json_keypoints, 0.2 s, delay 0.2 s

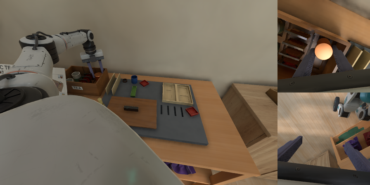R 249 -353 301, 0 0 -100, 0 100 0, 128. L 337 745 79, 1 1 -100, 95 -32 1, 52. Base. Head 49 44. Camera 123 59 534, 47 55 -69, 75 -66 0
{"right": {"points": [249.2, -353.3, 421.4, 249.2, -427.0, 301.2, 249.5, -279.0, 301.6]}, "left": {"points": [336.0, 744.6, 199.3, 371.6, 733.8, 79.6, 302.9, 756.6, 79.1]}, "base": [0.0, 0.0, 0.000], "head": [0.855, 0.766]}

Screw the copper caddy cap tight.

{"right": {"points": [250.0, -351.1, 422.1, 250.0, -425.1, 302.1, 250.2, -277.1, 302.1]}, "left": {"points": [335.4, 746.9, 200.9, 374.7, 733.2, 81.0, 296.9, 760.2, 80.7]}, "base": [0.0, 0.1, 0.000]}
